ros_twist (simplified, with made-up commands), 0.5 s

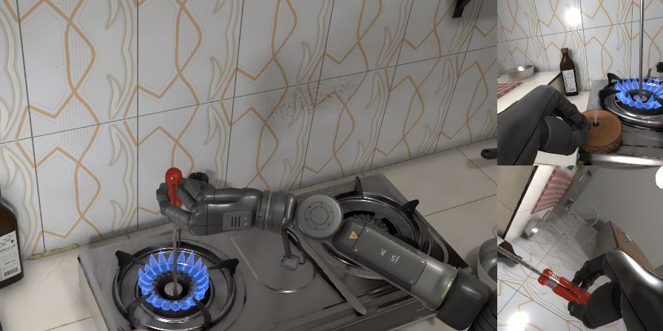R 786 53 275, 98 20 -2, -20 98 -3, 17, tips 15 31 124, 24 63 125, 6 63 125, -10 43 56, -22 41 51. L 690 167 31, 49 -42 -76, -87 -32 -38, 0, tips 14 -42 123, 22 -51 126, 4 -50 125, -13 -51 122, -28 -53 109. Base. Camera 45 472 1016, 63 -47 -63, -53 -84 9

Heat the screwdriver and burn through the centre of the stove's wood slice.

right_twist: {linear: {x: 0.000, y: 0.000, z: 0.000}, angular: {x: 0.00, y: 0.00, z: 0.00}}
right_gripper: {position: 0.002}
right_thumb: {thumb_x: 0.000, thumb_y: 0.000, thumb_z: 0.000}
right_index: {index_x: 0.000, index_y: 0.000, index_z: 0.000}
right_middle: {middle_x: 0.000, middle_y: 0.000, middle_z: 0.000}
right_ring: {ring_x: 0.000, ring_y: 0.000, ring_z: 0.000}
right_little: {little_x: 0.000, little_y: 0.000, little_z: 0.000}
left_twist: {linear: {x: 0.000, y: 0.000, z: 0.000}, angular: {x: 0.00, y: 0.00, z: 0.00}}
left_gripper: {position: 0.000}
left_thumb: {thumb_x: 0.000, thumb_y: 0.000, thumb_z: 0.000}
left_index: {index_x: 0.000, index_y: 0.000, index_z: 0.000}
left_middle: {middle_x: 0.000, middle_y: 0.000, middle_z: 0.000}
left_ring: {ring_x: 0.000, ring_y: 0.000, ring_z: 0.000}
left_little: {little_x: 0.000, little_y: 0.000, little_z: 0.000}
cmd_vel: {linear: {x: 0.000, y: 0.000}, angular: {z: 0.000}}
